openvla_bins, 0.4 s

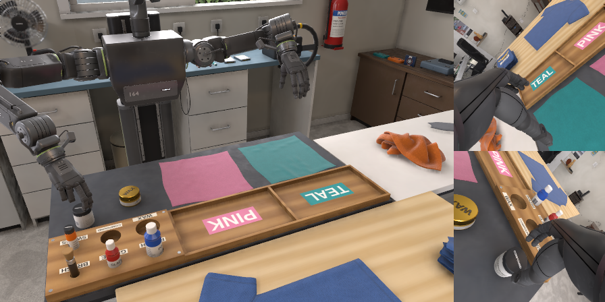R -379 127 884, 1 87 49, 79 29 -54, 57, tips 13 5 105, 20 74 105, 5 74 105, -8 33 55, -18 33 50. L 198 -192 1093, 1 87 49, -37 -45 81, 81, tips 13 10 103, 18 -89 104, 3 -90 105, -11 -90 102, -24 -88 86. Base. Camera 618, -1 -87 -49

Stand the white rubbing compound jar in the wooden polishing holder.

128 131 131 128 128 128 180 128 128 128 128 128 128 128 128 128 128 128 128 128 128 128 128 128 128 128 128 128 255 128 128 128 128 128 128 128 128 128 128 128 128 128 128 128 128 128 128
